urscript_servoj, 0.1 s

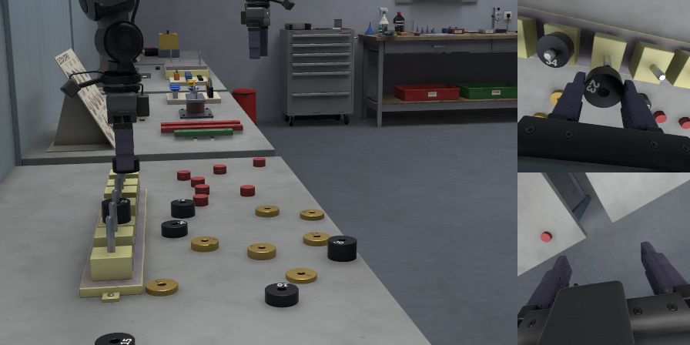R joints -24 117 -13 109 -46 12 117, 349 -535 272, 0 0 -100, 0 -100 0, 94. L joints 79 49 -111 101 -62 -12 -20, 424 279 140, 0 0 -100, 34 -94 0, 47. Torso joints 627. Base. Camera -71 1508 415, 20 -95 -22, -98 -20 -1
servoj([-0.4188, 2.0472, -0.2240, 1.9108, -0.7983, 0.2040, 2.0440]) # right
rq_move(0) # right
servoj([1.3769, 0.8524, -1.9433, 1.7637, -1.0833, -0.2156, -0.3482]) # left
rq_move(127) # left
set_torso([0.627])
set_base([0.000, 0.000, 0.0000])

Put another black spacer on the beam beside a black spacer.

servoj([-0.4200, 2.0468, -0.2231, 1.9106, -0.7979, 0.2041, 2.0441]) # right
servoj([1.3737, 0.8307, -1.9406, 1.7061, -1.0747, -0.1982, -0.3788]) # left
rq_move(154) # left
set_base([0.000, 0.000, -0.0002])
